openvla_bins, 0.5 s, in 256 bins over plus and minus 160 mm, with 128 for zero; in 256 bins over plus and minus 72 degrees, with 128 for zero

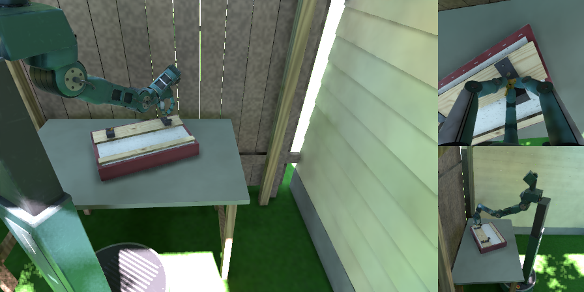R -288 -183 1365, -4 80 60, 85 35 -40, 13, tips 0 -16 152, 12 7 151, -12 7 151. Base. Camera 819, 5 -80 -59

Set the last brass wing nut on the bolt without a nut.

126 129 129 128 127 127 0 128 128 128 128 128 128 128 128 128 128 128 128
